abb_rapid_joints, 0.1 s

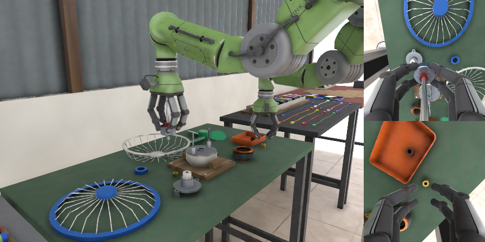R joints 25 -31 47 75 144 112 -95, 358 -325 821, -1 0 -100, -83 -56 0, 27, tips 19 -21 146, 18 21 147, -18 21 146, -18 -21 146. L joints -4 -38 72 72 129 136 -48, 410 174 950, 0 0 -100, 100 -1 0, 22, tips 19 18 146, 18 -19 146, -18 -20 146, -18 19 146. Torso joints 812. Base. Camera -117 709 1143, 65 -73 -23, -75 -66 -1
T_ROB_R: MoveAbsJ [24.6,-31.0,47.3,75.3,143.5,111.9,-94.9], vmax, fine, tool0;
T_ROB_R: g_MoveTo 26.5;
T_ROB_R: Set_thumb [18.5,-21.1,146.2];
T_ROB_R: Set_index [18.4,21.5,147.1];
T_ROB_R: Set_middle [-18.4,21.0,146.4];
T_ROB_R: Set_ring [-18.4,-20.8,146.4];
T_ROB_L: MoveAbsJ [-3.7,-37.5,72.2,72.5,128.8,136.3,-48.1], vmax, fine, tool0;
T_ROB_L: g_MoveTo 21.6;
T_ROB_L: Set_thumb [18.6,18.2,146.0];
T_ROB_L: Set_index [18.4,-19.3,145.7];
T_ROB_L: Set_middle [-18.4,-19.9,145.7];
T_ROB_L: Set_ring [-18.4,19.0,145.8];
Set_torso [811.6];
Set_base [0.0,0.0,0.0];

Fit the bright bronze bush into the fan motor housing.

T_ROB_R: MoveAbsJ [24.8,-28.8,46.6,73.2,143.7,111.6,-94.9], vmax, fine, tool0;
T_ROB_R: g_MoveTo 26.7;
T_ROB_R: Set_thumb [18.5,-21.2,146.2];
T_ROB_R: Set_index [18.4,21.8,146.9];
T_ROB_R: Set_middle [-18.4,20.7,146.4];
T_ROB_R: Set_ring [-18.4,-20.2,146.2];
T_ROB_L: MoveAbsJ [-4.4,-35.3,71.7,70.4,128.5,136.5,-47.5], vmax, fine, tool0;
T_ROB_L: g_MoveTo 6.9;
T_ROB_L: Set_thumb [16.6,-2.6,136.7];
T_ROB_L: Set_index [24.4,10.7,130.7];
T_ROB_L: Set_middle [-12.4,11.1,130.6];
T_ROB_L: Set_ring [-12.4,-10.9,131.3];
Set_base [-10.3,8.3,0.0];
